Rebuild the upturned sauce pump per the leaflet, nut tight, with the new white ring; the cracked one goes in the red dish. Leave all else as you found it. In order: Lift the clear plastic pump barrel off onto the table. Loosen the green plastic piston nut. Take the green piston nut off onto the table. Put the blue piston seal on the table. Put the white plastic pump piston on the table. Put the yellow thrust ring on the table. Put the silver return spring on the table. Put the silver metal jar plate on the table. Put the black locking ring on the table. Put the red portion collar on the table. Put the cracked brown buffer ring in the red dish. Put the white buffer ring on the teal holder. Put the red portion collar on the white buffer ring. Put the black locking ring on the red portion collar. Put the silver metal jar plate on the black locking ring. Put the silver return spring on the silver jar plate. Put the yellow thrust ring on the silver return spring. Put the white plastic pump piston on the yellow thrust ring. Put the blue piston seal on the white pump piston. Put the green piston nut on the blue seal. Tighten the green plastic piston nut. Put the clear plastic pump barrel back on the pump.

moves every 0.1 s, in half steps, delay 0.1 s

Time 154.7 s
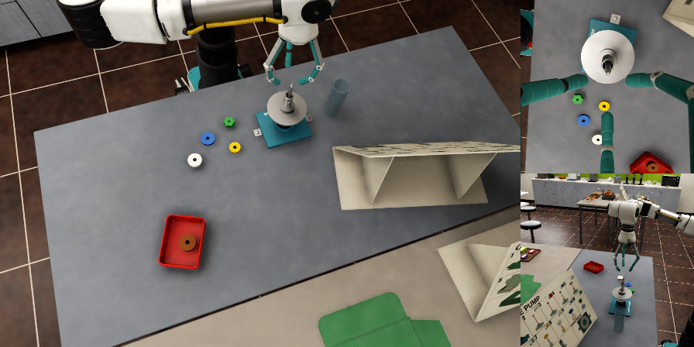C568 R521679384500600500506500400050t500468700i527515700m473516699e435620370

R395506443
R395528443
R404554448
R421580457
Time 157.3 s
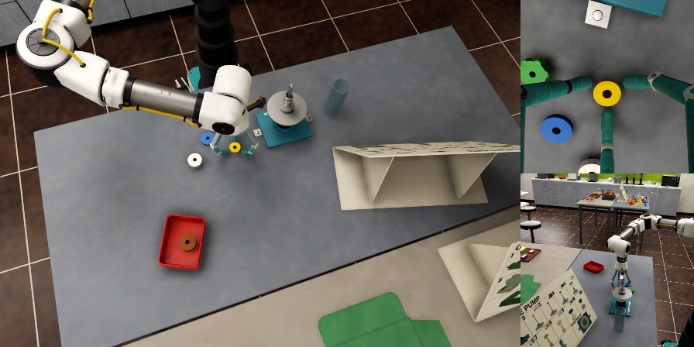C568 R490740366500600500506500400039t500475700i523513700m477513699e403650370

Rt500506500i495497500m504497500
R500502502t500503499i497498499m503498499
Rt500508497i491494496m510494496
Rt500513495i484490494m516491494
Rt500515495i482489493m518490493
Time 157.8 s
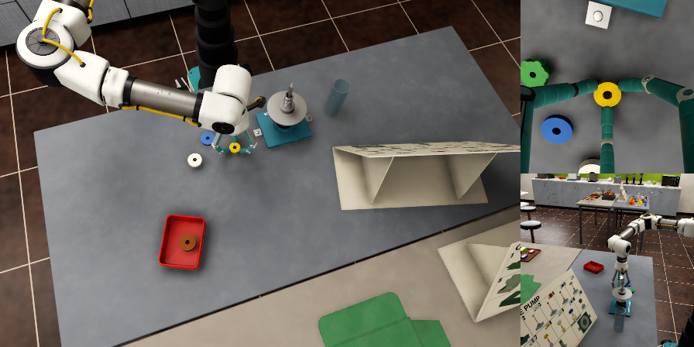C568 R490740366500600500506500400027t500481700i517510699m482510699e403650370

R500486502
R500460502t500513496i483490494m517490494
R500422502m517489494
R501388504
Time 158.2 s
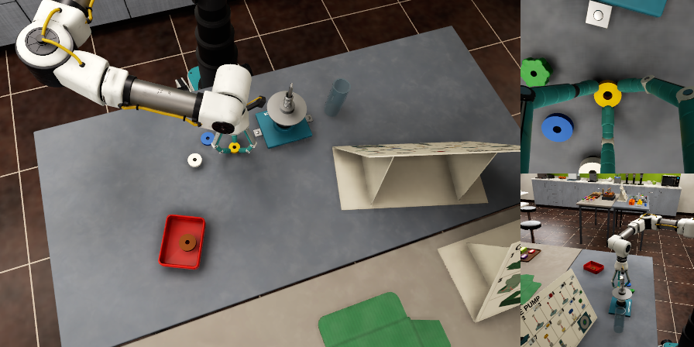C568 R490739366500600500505500400025t500482699i517510699m483511699e403649370

R503368504e490440500
R505360505e494436499
R510358508e502436500
R514358512e510438500
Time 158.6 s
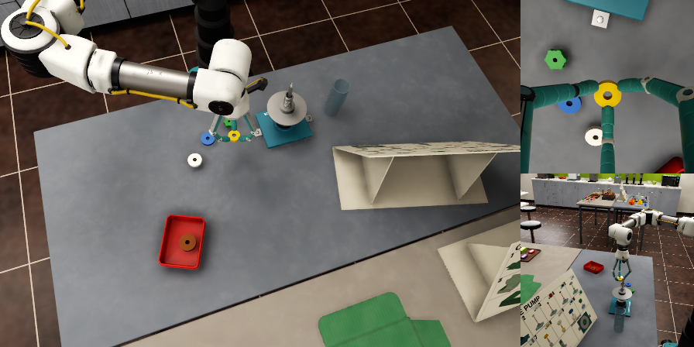C568 R490718366500600500505500400025t500482699i517510699m483511699e401640370

R525358516
R537364524
R557376535
R577394545
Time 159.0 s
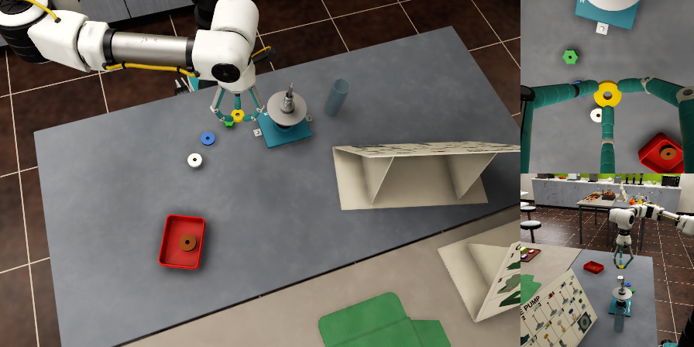C568 R493694368500600500505500400025t500482699i517510699m483511699e405629370

R597422556
R611452564
R613480567e610476503
R609500564
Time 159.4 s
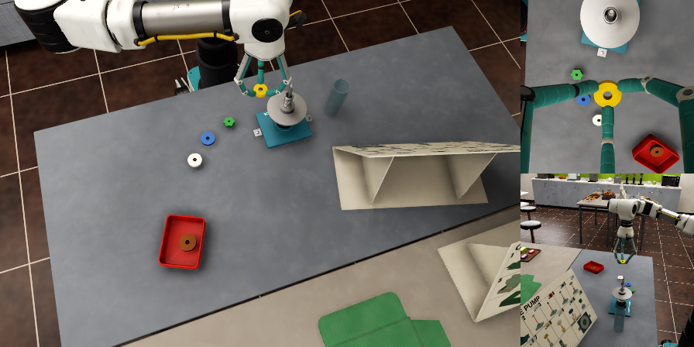C568 R511679378500600500506500400025t500482699i517510699m483511699e427621369

R586520552
R555538535
R527542517
hold
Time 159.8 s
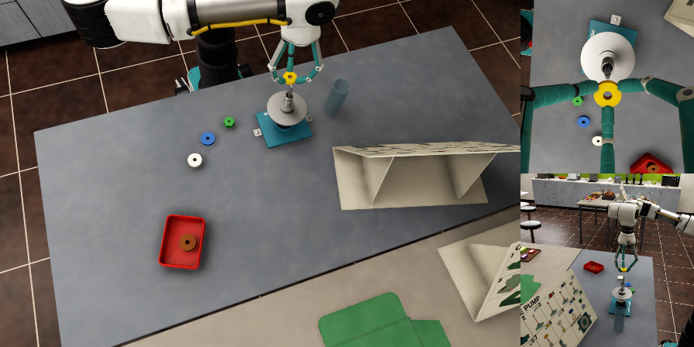C568 R524682386499600500505500400025t500482699i517510699m483511699e438620370

R503510504
hold
hold
R501498504
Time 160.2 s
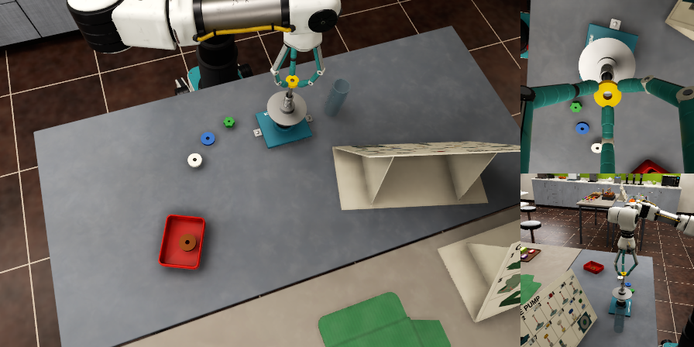C568 R525686386500600500506500400025t500482699i517510699m483511699e439622370

hold
R501504504
R501514504
R503526504
R503532504
R503538504
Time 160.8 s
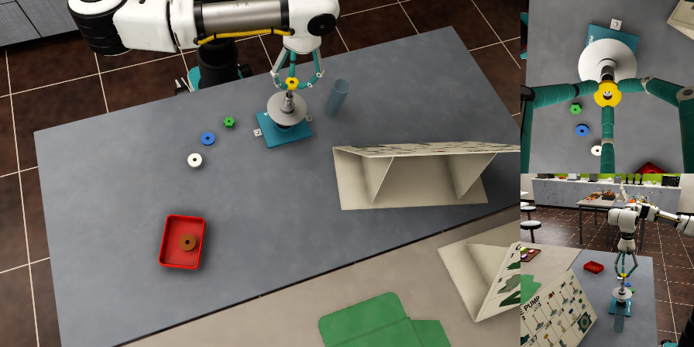C568 R525689386500600500505500400025t500482699i517510699m483511699e439623370

R501544504
R501544504
R500540502i482491494m517488494
R501530504t500506498i491495497m508494497
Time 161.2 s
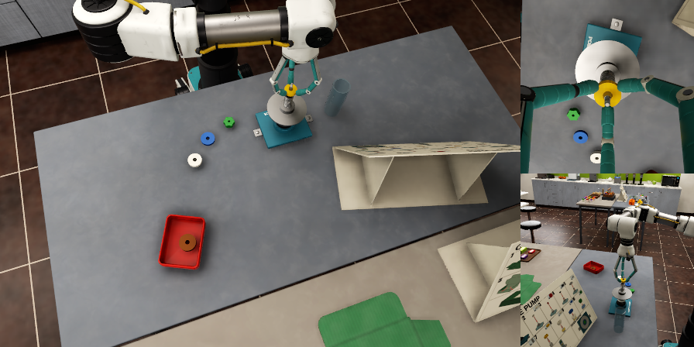C568 R525696386500600500506500400025t500482699i517510699m483510699e439627369

R501518504t500501500i500499500m501500500
Rt500499500i501500500m500501500
Rt500499500i502501500m499501500
Rt500498500i502501500m499501500
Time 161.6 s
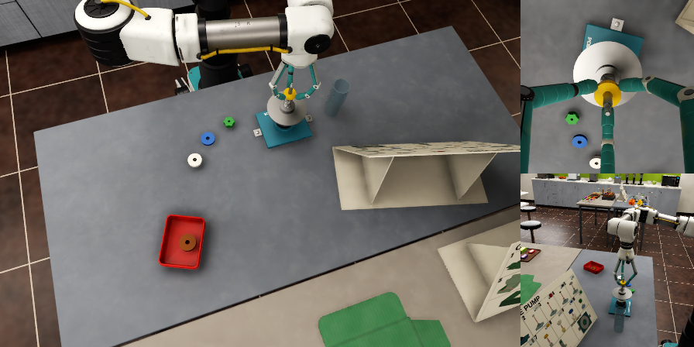C568 R525700386500600500505500400030t500480699i519511699m481512699e439629369

Rt500497500i502501500m498501500
Rt500491500i507504500m493504500
Rt500490500i507504500m492504500
hold
hold
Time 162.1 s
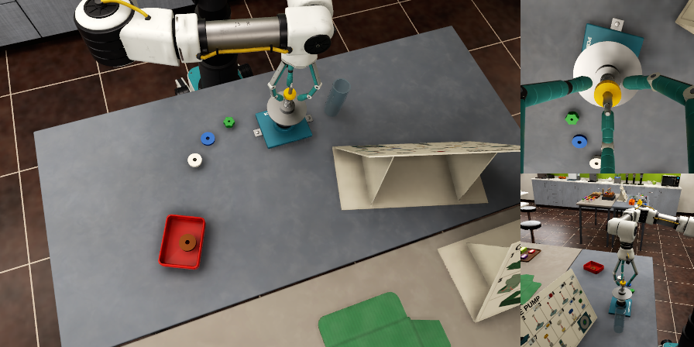C568 R525700386500600500506500400045t500472700i525515699m475515700e438629369

R500472502i501500500
R500444502
R500408502
R496392501t500497500i503501500m498501500
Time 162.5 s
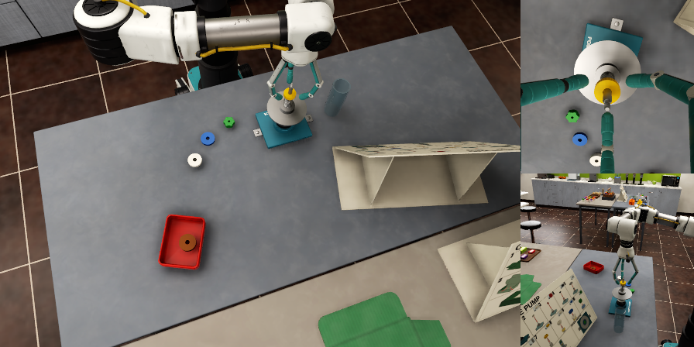C568 R525696386500600500506500400050t500469700i527516699m473516700e438628369

R479402494t500496500i503502500m497501500
R456426481
R425458465e422482497
R400480451
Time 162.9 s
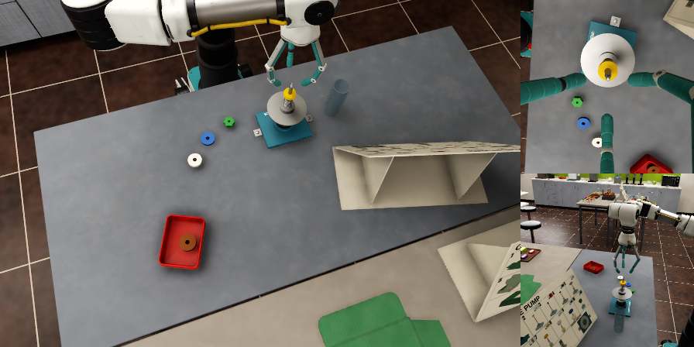C568 R522680385500600500505500400056t500465700i530517699m470517700e435621370

R384496443
R378504442
R378514442
R380520444
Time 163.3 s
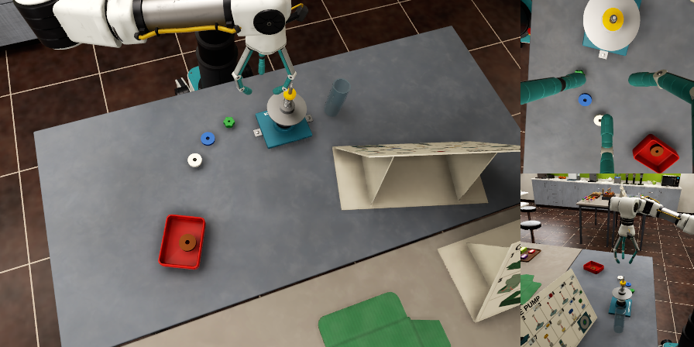C568 R504678375501600500506500400056t500465700i530517699m470517700e416621369

R385532445
R387542447
R393558448e395532529
R402572452
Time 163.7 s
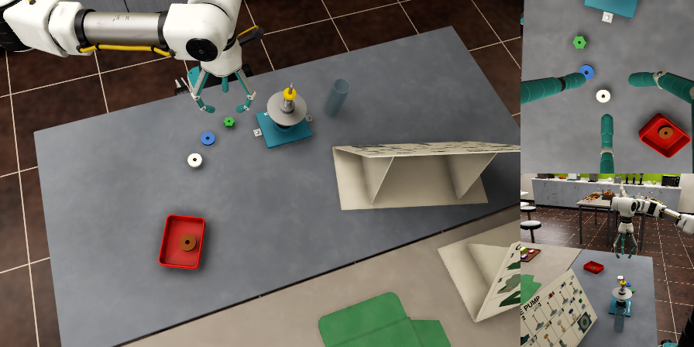C568 R483683365500600500506500400056t500465700i530518699m470517700e396627372

R416590460
R429604466
R445616475
R461626485
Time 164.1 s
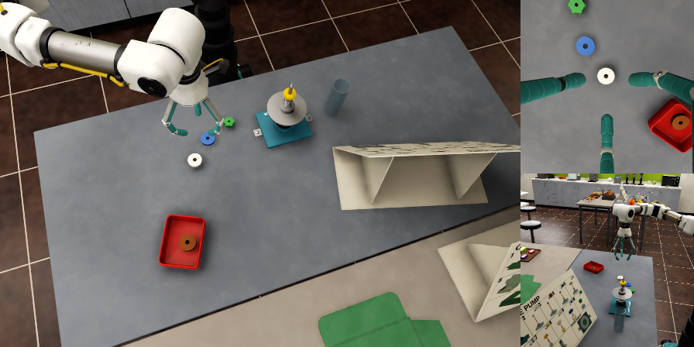C568 R468698357500600501505501400056t500465700i530518699m470517700e382633378

R478630492
R489628498
R496610501e496534503
R498588502
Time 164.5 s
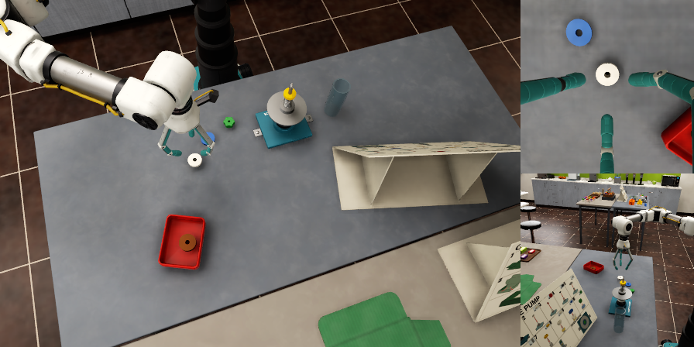C568 R462723354500600501506501400056t500465700i530518699m470517700e378644379

R500550502
R501524504
hold
hold
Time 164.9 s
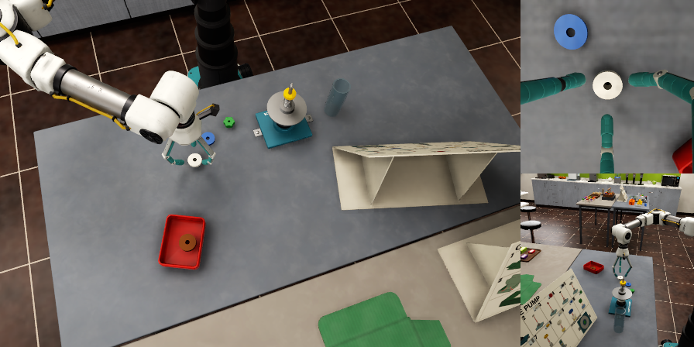C568 R462732354500600501506501400056t500465700i530518699m470517700e378645379

hold
R502514502
R502528502
R502534502
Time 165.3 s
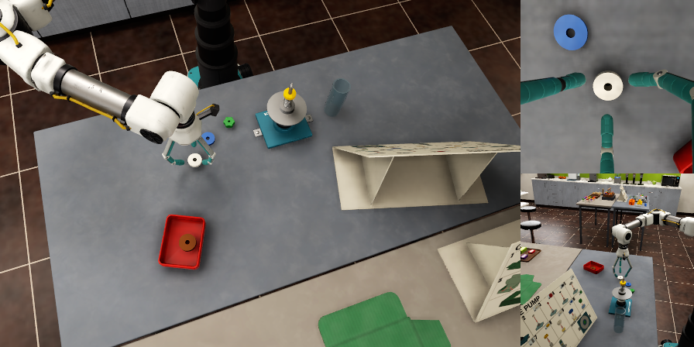C568 R462733354500600500505500400056t500465700i530518699m470517700e378645379

R500528502t500503500i498498500m503499500
R501516504t500508500i493496500m507496500
R501508504t500512500i490494500m511494500
Rt500512500i490494500m510494500
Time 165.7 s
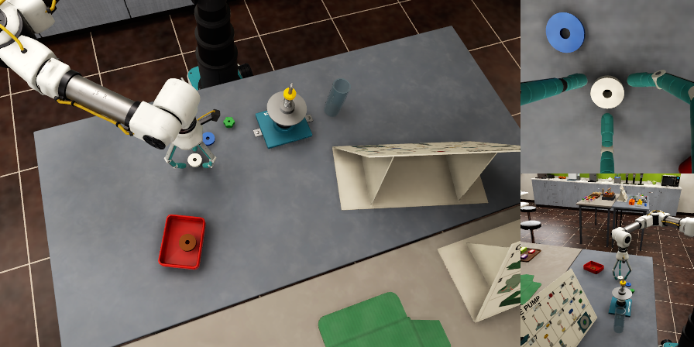C568 R462738354500600500505500400050t500469700i527516699m473516700e379648379

Rt500502499i497498499m503498499
Rt500506498i492495497m508495497
Rt500511496i486492495m514492495
Rt500514496i484491494m517491494
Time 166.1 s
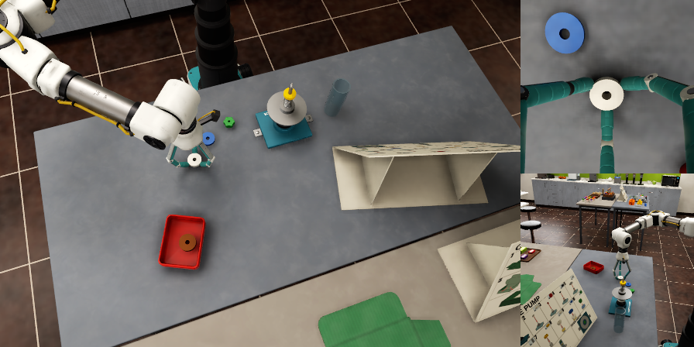C568 R462739354500600500505500400034t500476699i520512699m480511699e379648379

Ri484491495
R500484502m515490495
R500458502
R502422502i485490495m515489495
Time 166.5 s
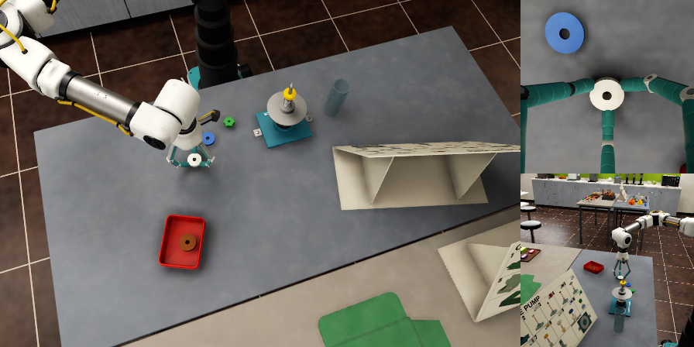C568 R462738354500600500505500400032t500478698i519512699m481512699e379648379

R503390504
R505370503
R507360507e498452500
R516360511e506450497
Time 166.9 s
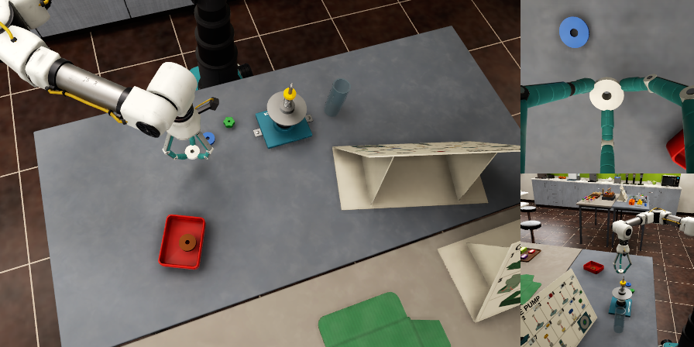C568 R462723354500600500506500400032t500478698i519511699m481511699e377643380

R529362517e521452490
R547370526e538452483
R565380535
R581396545
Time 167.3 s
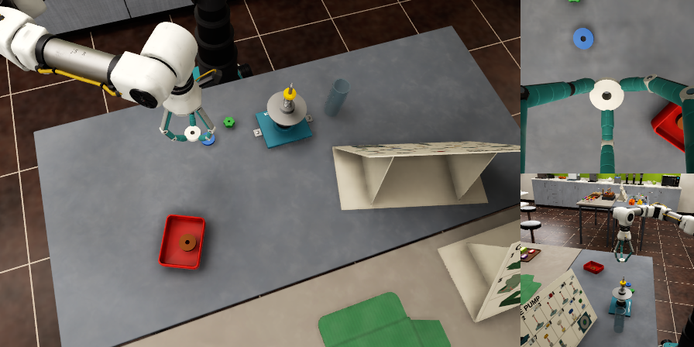C568 R466699356500600500506500400032t500478698i519511699m481511699e381634378

R596410550
R607428556
R616444561e601464474
R621458564e608466479
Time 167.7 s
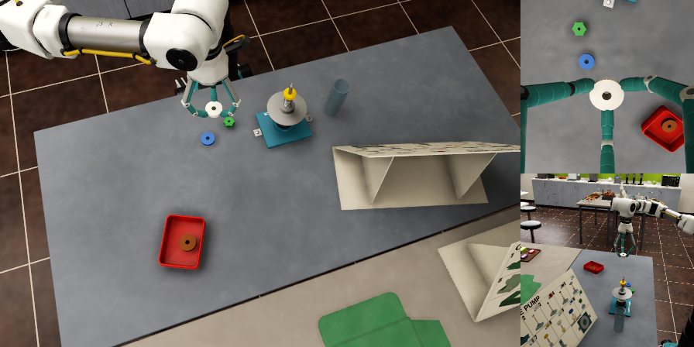C568 R482683364500600500505500400032t500478698i519511699m481511699e395626373

R623470566e613470484
R625482565
R625490565
R621498564
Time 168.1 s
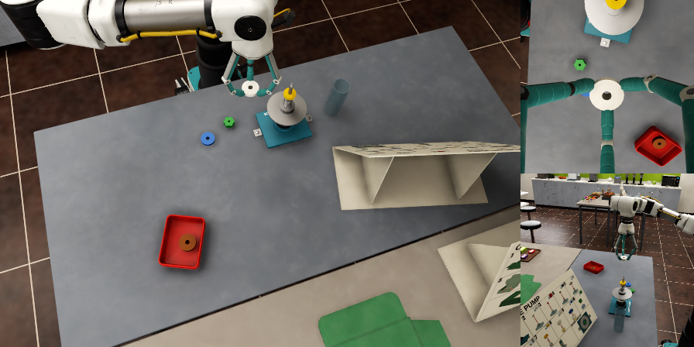C568 R502678375499600500505500400032t500478698i519511699m481511699e416620370

R610506560
R586520548
R554538531t500512497i485489495m514489495
R527540516
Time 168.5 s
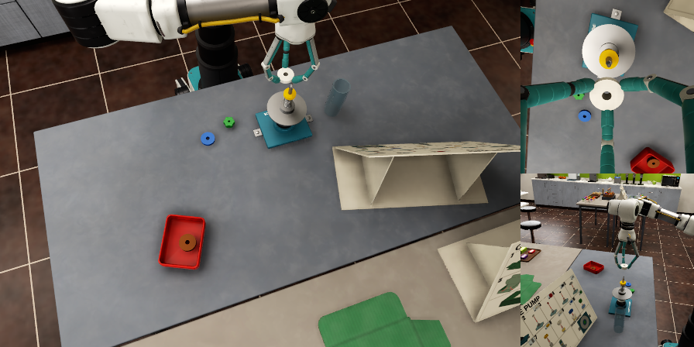C568 R522679384499600500506500400032t500478698i519511699m481511699e436619370

R509528506
hold
R501500504
hold
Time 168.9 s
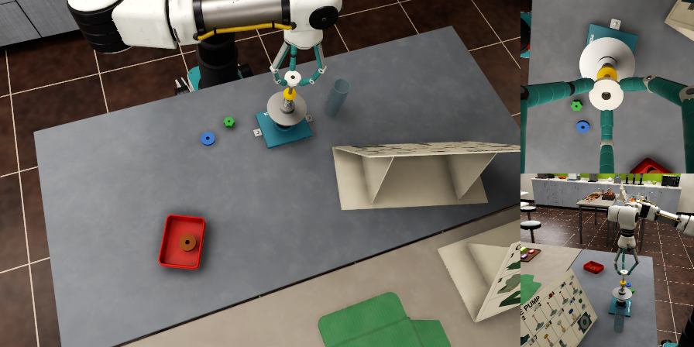C568 R525684386500600500506500400032t500477699i519511699m481511699e439622370

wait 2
R502508502
R502518502
R502528502
R502530502
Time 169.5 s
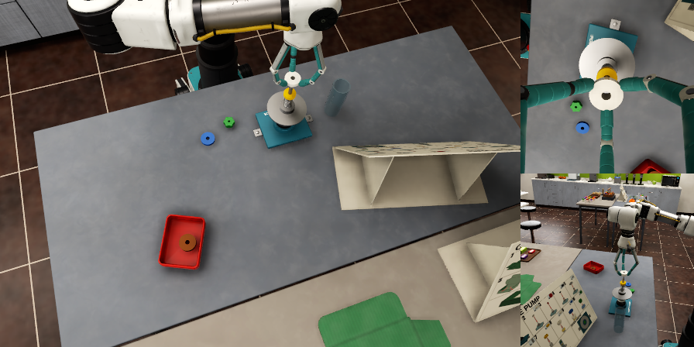C568 R525686386500600500506500400032t500477699i519511699m481511699e439624370

R502534502
R500536502i487490495e493512497
R501534504e493512497
R501526504t500510497i490492496m511492496
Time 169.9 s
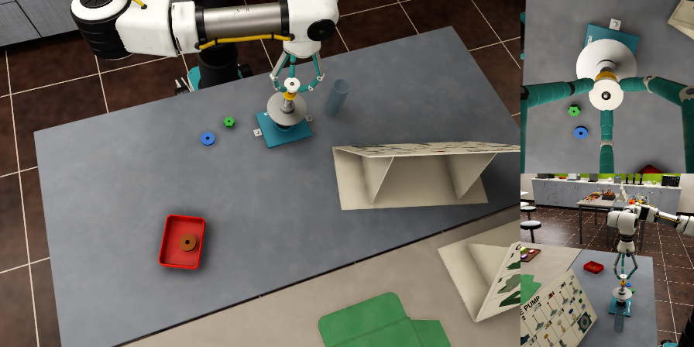C568 R525691386500600500506500400032t500477699i519511699m481511699e439626369

R501518504t500503499i496497499m504497499
Rt500499500i500501500m499500500
Rt500499500i501501500m499501500
Rt500499500i501501500m498501500
